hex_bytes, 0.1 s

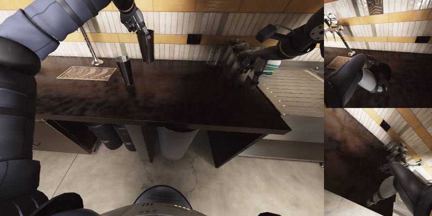R 328 237 370, 0 100 0, 8 0 100, 96, tips 15 -12 123, 21 106 124, 4 106 125, -13 107 122, -28 104 102. L -78 134 573, 41 87 27, 45 6 -89, 75, tips 16 -4 125, 23 -94 126, 7 -93 125, -10 -43 56, -22 -42 51. Camera 1392, 0 74 67, 100 0 0

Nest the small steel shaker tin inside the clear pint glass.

80080080080080080000080080080080080080080080080080080080080080080079870378682D7FC7AD5FE800800800800800800800800800800800800800800800
